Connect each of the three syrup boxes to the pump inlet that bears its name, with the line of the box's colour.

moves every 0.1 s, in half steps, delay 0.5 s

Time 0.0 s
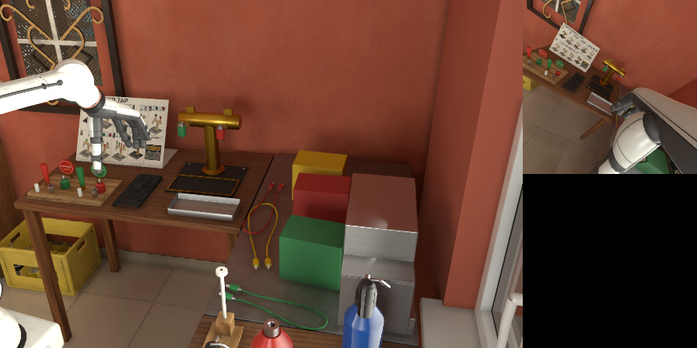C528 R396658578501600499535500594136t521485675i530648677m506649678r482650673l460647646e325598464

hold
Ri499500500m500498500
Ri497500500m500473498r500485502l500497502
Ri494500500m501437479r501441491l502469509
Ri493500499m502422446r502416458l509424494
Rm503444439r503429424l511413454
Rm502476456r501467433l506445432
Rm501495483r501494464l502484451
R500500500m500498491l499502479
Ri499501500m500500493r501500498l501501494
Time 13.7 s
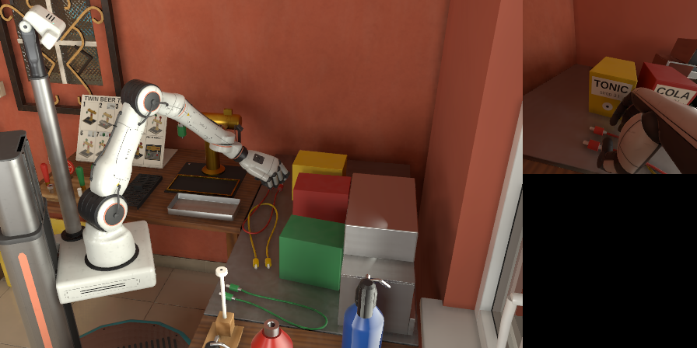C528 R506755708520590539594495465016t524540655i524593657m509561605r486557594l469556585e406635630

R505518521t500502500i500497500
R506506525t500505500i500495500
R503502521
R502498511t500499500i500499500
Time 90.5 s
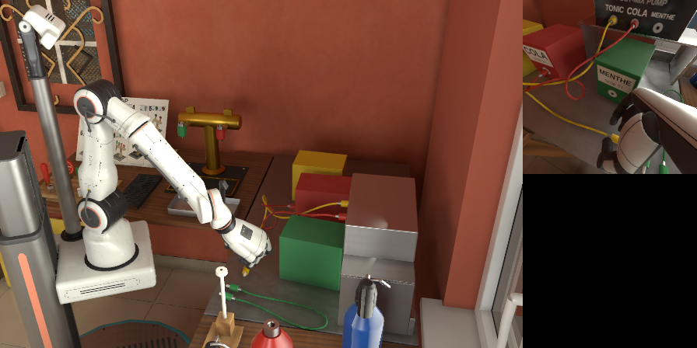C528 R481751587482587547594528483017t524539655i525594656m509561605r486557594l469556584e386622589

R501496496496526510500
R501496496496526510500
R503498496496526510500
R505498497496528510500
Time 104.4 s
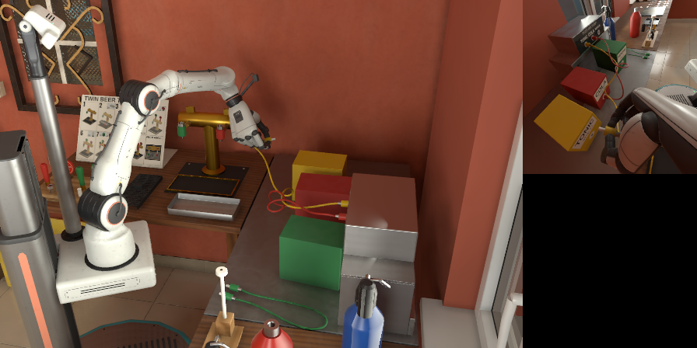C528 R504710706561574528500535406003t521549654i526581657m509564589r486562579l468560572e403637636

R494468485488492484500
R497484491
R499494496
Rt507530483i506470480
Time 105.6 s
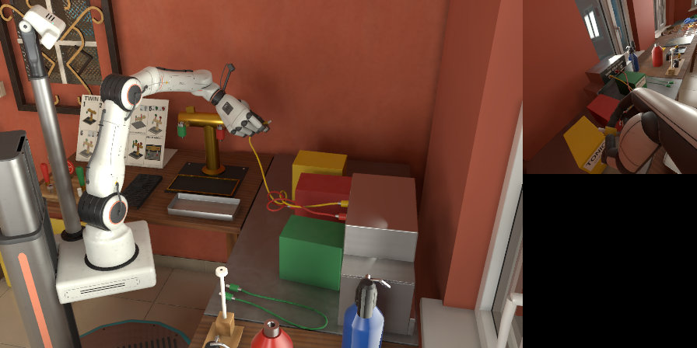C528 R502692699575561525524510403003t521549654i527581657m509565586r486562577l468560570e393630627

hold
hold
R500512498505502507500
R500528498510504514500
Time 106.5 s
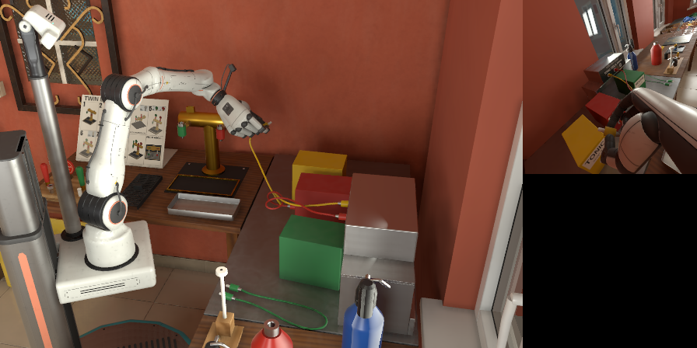C528 R502694699573563526522514403004t521548655i527582658m509565588r485562578l468560571e393630627

R509572510520512526500t509531482i505470479
R510578512520514526500t509532481i506469478
R512584516520514524500t509532482i507469479
R511588518517514519500
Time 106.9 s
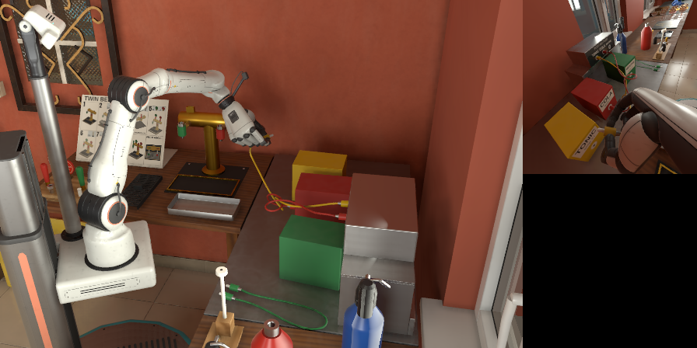C528 R502708701563572529510529405003t521549654i528581658m509564589r486561579l468560572e397632630

R513586520514514512500
R515584521511514508500
R519580519510516504500
R530568515506514501500
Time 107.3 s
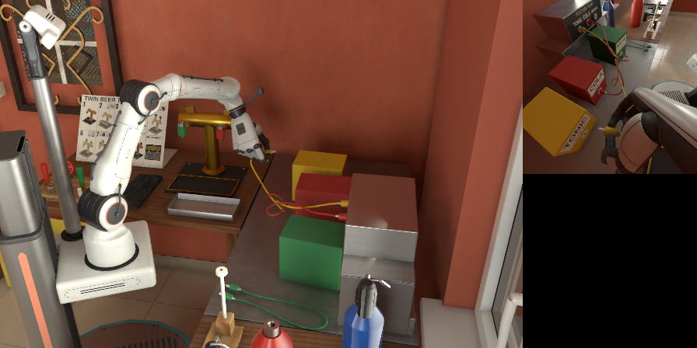C528 R504723703554577533496542409002t521549654i526581657m509564589r486561579l468560572e405636634

R539554512504510501500
R537538508504506501500
R528526504502506498500
R514512500
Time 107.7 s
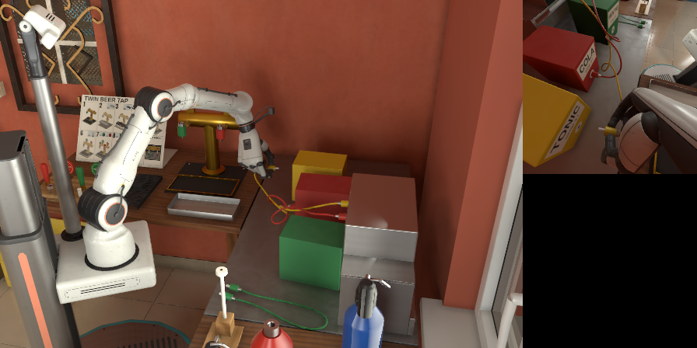C528 R507744709550579535479550416002t521549654i526581657m509564589r486561579l468560572e413645640

R504502499t509531483i507471480
Rt508527486i505474484m500501499r500501499
Rt508523489i505478487m500501498r500502498l500501499
Rt507519492i504482490m500501497l500501498
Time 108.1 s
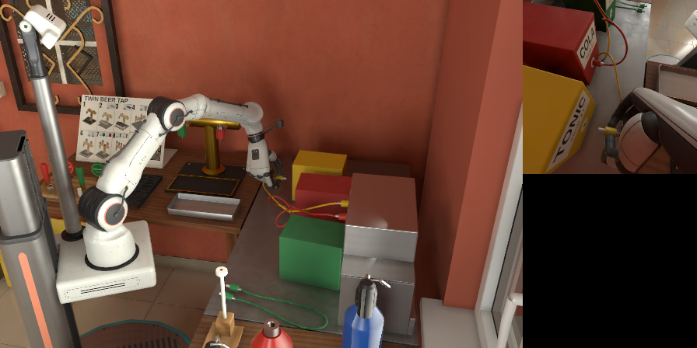C528 R514755711552579533472552419002t521549654i526581657m509564589r486561579l468560572e421655646

Rt507516493i503484491m500500499l500500499
Rt506516493m500500501r500499500l501499500
Rt506517492i497483490l501499501
Rt506516493i500484491
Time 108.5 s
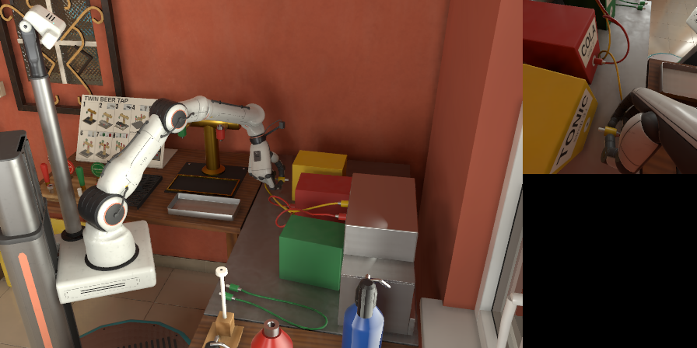C528 R516757712553578532472552419003t521549654i526581657m509564588r486562579l468560572e422657647

Ri500484491r499500501l501500501
Rm500499501
hold
hold
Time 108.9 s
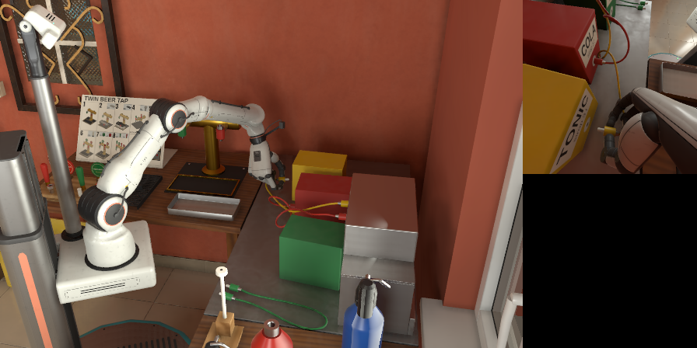C528 R516757712553578532472552419003t522548655i528581658m509565587r486562578l468560571e422657647

hold
R509498495502504500500
R520498491502506502500
R524500490502508502500t505517492
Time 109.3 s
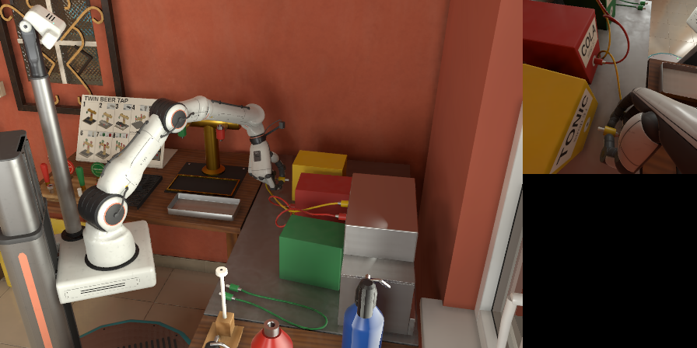C528 R516757712553578532472552419004t523548655i527582657m509565588r485562579l468560572e422657647

R522500491500508502500
R517498493500504500500
R515498494
R509500495
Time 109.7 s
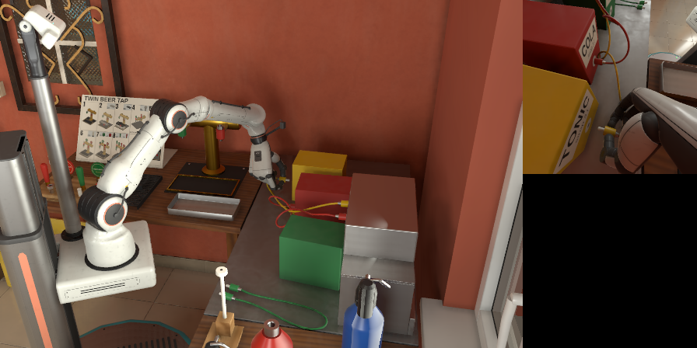C528 R517757711554578532471552420003t523548655i527581657m509564589r485562579l468560572e422658647

R505506497
R503500496
R501492496t505520491i503482490
R501488496t505523489i503479488
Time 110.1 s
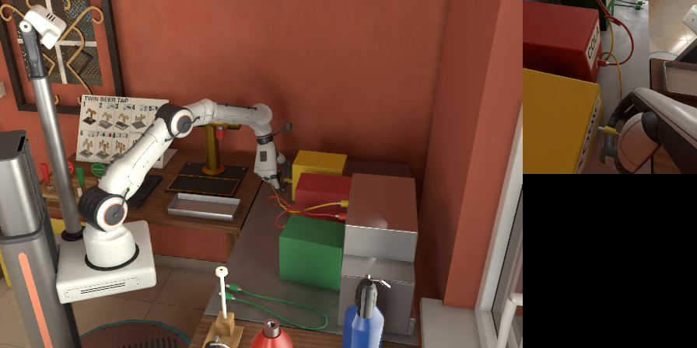C528 R522757710554579529466552421003t523548655i527581657m509564589r485562579l468560572e426662648

R501488496
R502490498i500478487
R502498498t507525486i502475484
Rt507528484i504473482
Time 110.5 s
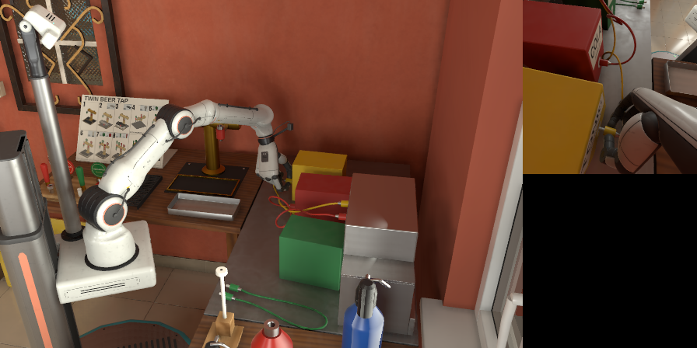C528 R524758709554579529467552421004t523548655i527581657m509564589r485562579l468560572e426663648

hold
hold
R498498498t507528485i505473483
R503498496
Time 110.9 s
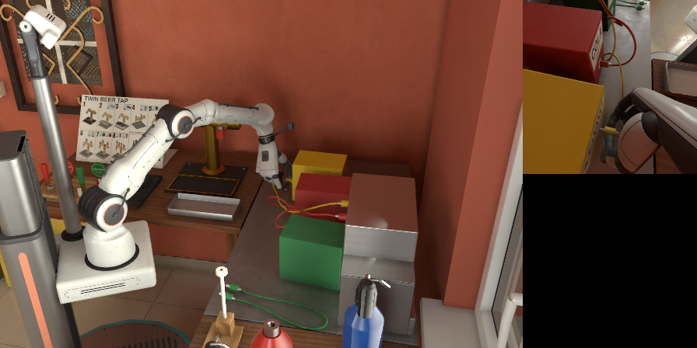C528 R524757709554579529467552422003t522548655i525582658m509564589r485562579l468560572e427662648

R526498490502504500500t506524487i504476485m500501499r500500499
R547498485502506502500t506522489i504478487
R530498489t507525487i505475485
R509496495t507527486i505472482m500500501
R500496498t508530484i507470480
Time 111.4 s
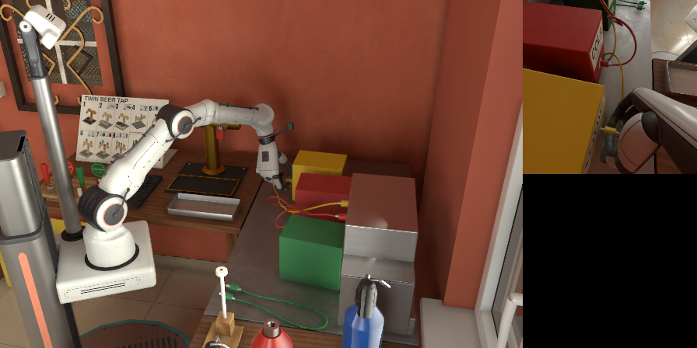C528 R524757709554579529467552421002t522549654i526582657m509564589r485562579l468560572e427662648

Rt508532482i507469478
hold
Ri507469479
hold
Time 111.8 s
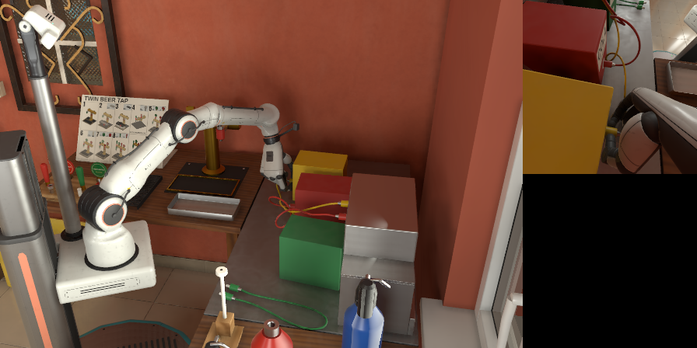C528 R528757708554580528464552423003t520549654i526582657m509565588r485561579l468560572e430667648

R496496497500502500500
R492496499
hold
hold
hold
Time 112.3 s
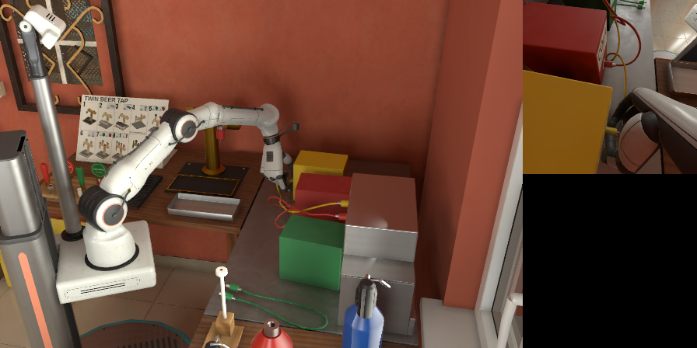C528 R528757708554579528464552423003t520549654i526582657m509565589r485561579l468560572e429666648

hold
hold
hold
hold
R502496498
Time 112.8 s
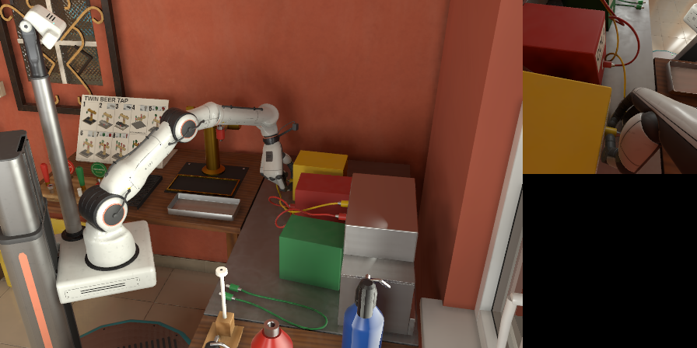C528 R528757708555579528464552423003t521549654i526582657m509565589r485561579l468560572e429666648

R507496495t506525487i505475485r500500501
Rt502509497i502491496r500499500
R503498496t500499500i500500501r500500499l500500501
R500498498t501498500i500501500r500500499l500500499
R496496499t501498500i500501500l500500499
R490490500t501498500i500501499l501500500
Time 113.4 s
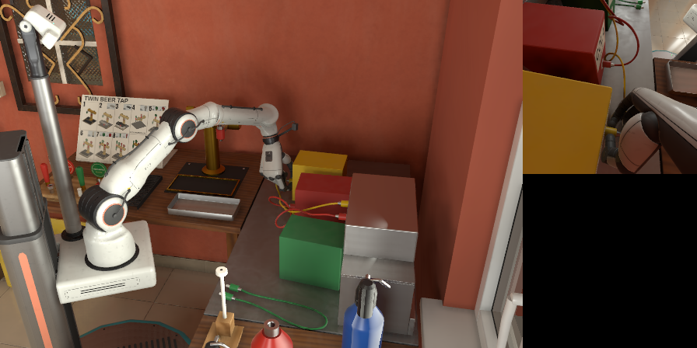C528 R528757708554579528464552423002t520549654i526582657m509565589r485561579l468560572e429666648

R481482503t501495500i499506499m500499502r500499502l501499502
R468470507t502492500i498511498m500499508r500499505l502496504
R460468510t503495500i498511498m500499508r500497510l501498505
R471478505i499505499m500500508r500499507l501498509
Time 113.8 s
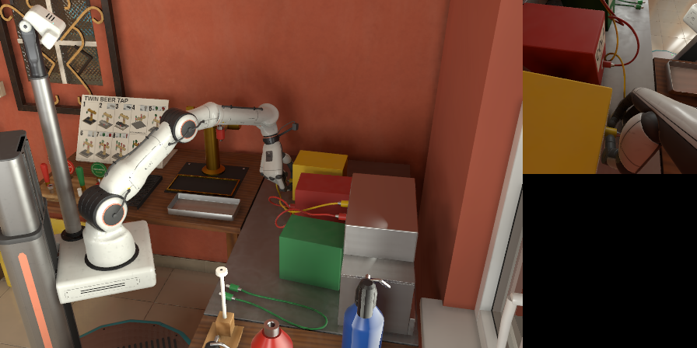C528 R528757708554579528463552423006t520547655i526584658m509565589r486561579l468560572e429666648

Ri500499500m500499508r500499503l501499507
Rm500499507r500500503l501499505
R500498498m500499505l501500503
R499494496r500500503
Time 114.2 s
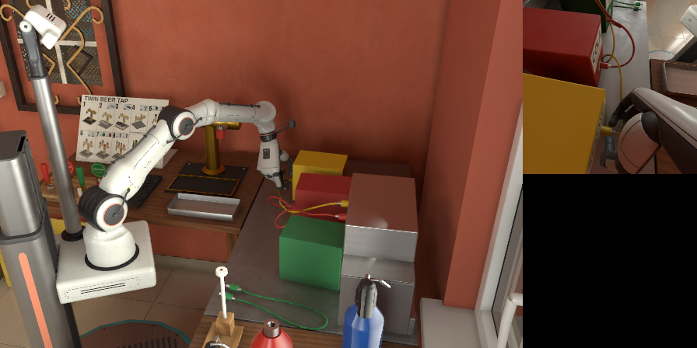C528 R524754709554579528464552423013t521542655i525590657m509564592r486560581l469558573e427662648

R495476479500488502500r500500503l500500502
R494456461497476504500m500500501l500500501
R492434440497464506500r500499502
R490424425497454508500r500499502
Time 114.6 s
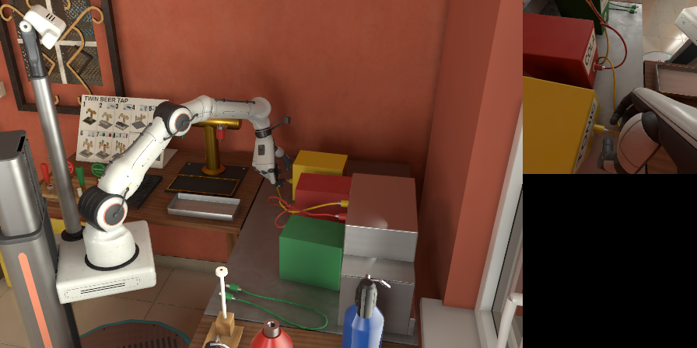C528 R521751710554579528464552423017t524540654i524594656m509562603r486558588l469555582e425660648

R489418417497452506500
R489424417497452506500
R489432417495454505500
R493438416495456503500
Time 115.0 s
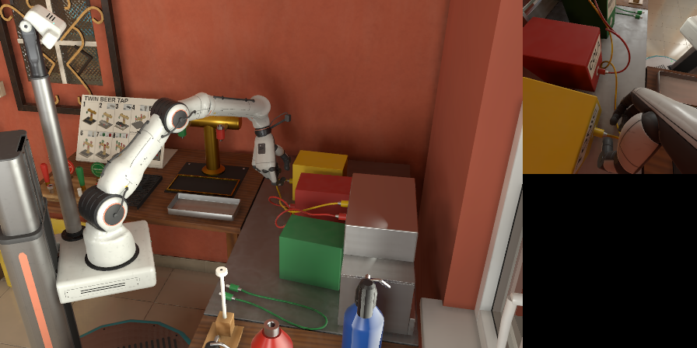C528 R520747707551580532470551419016t524540655i524594656m509562605r486558592l469555584e423654644

R495444416498458502500
R495452416498460500500
R495460418498462500500
R497462420498462500500
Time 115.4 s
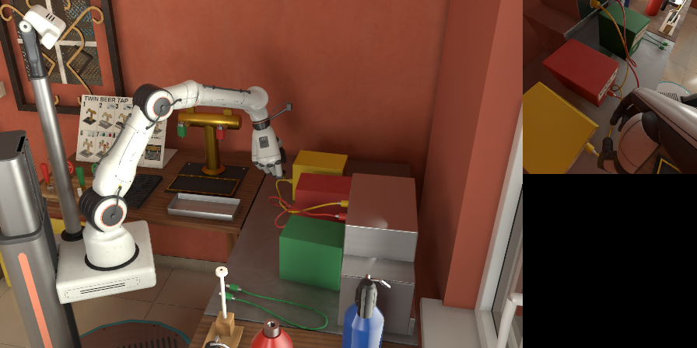C528 R517731691533582546499549413016t524540655i524594656m509562605r486557594l469556584e414637627

R499466419496462497500
R498472423496464497500
R496474424498466498500
R498476425498468498500
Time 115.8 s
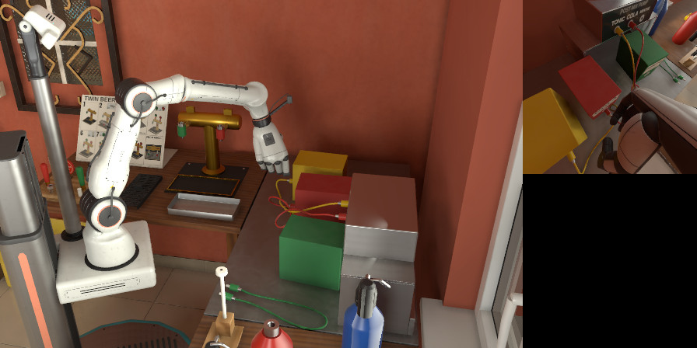C528 R515719673516584553527548416016t524540655i524594656m509562605r486557594l469556584e405629613

R498480427499468496500
R497484429499468496500
R497484429499470496500
R498486427499470496500
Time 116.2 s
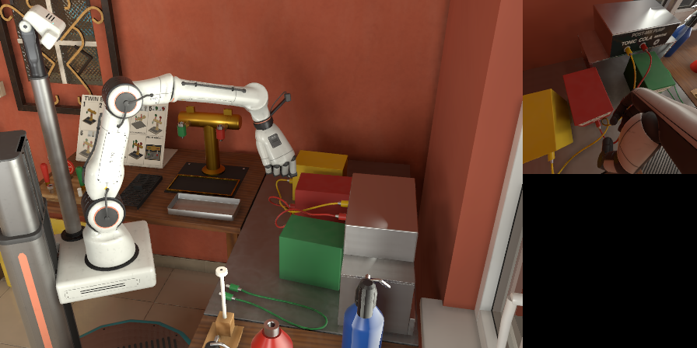C528 R514712656501584554550546427016t524540655i524594656m509562605r486557594l469556584e398625604

R495488428499470494500
R495490432499470494500
R495490430497470493500
R497492433499472494500
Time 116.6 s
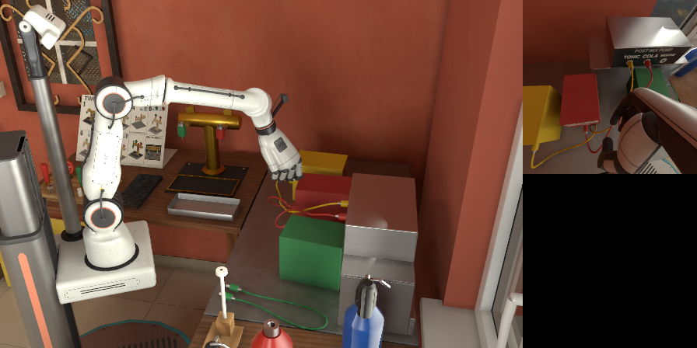C528 R513708640490585552567545441016t524540655i524594656m509562605r486557594l469556584e394623599

R494494434499472492500
R495496432499470492500
R495498432499470492500
R495500430499470492500
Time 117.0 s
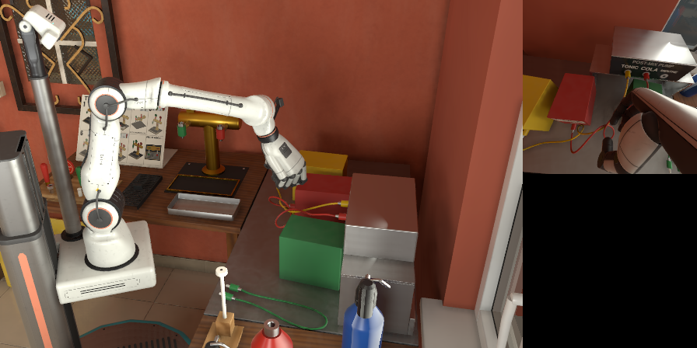C528 R512705624481585549581542458016t524540655i524594656m509562605r486557594l469556584e392623596

R493502432499470492500
R493504434499470492500
R493508432500470490500
R493510432502470490500
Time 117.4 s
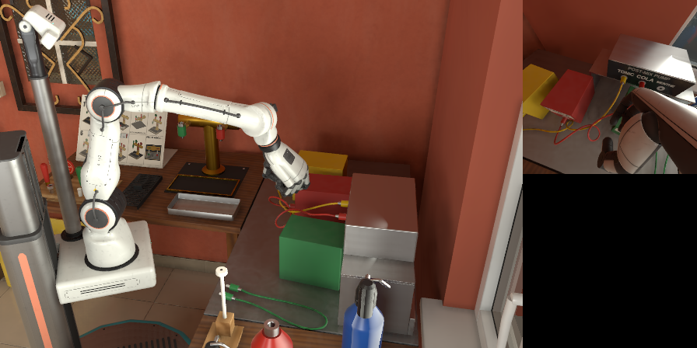C528 R511704610476587543590537477016t524540655i524594656m509562605r486557594l469556584e392623593

R493512434502468490500
R493516434500468490500
R491522434500468488500
R491524434502466488500
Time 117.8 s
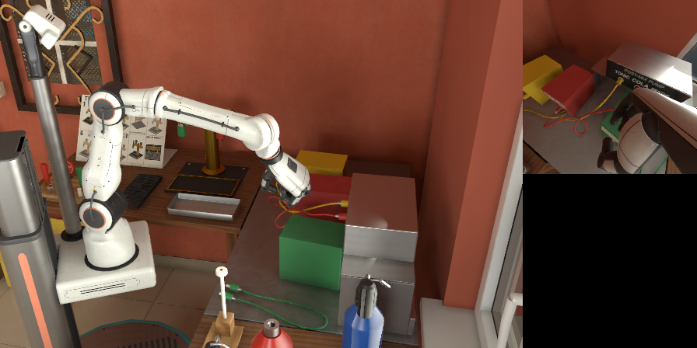C528 R510705594472589537595531498016t524540655i524594656m509562605r486557594l469556584e396624589

R492530436502466488500
R494536440502466488500
R491544442502464488500
R491552444502462488500
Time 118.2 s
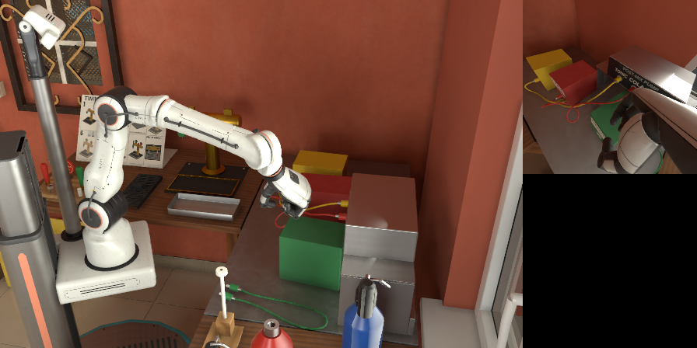C528 R508708579471590531595524521016t524540655i524594656m509562605r486557594l469556584e401626584

R494560448502462488500
R495568455502460486500
R496576463502458486500
R497586467502456486500
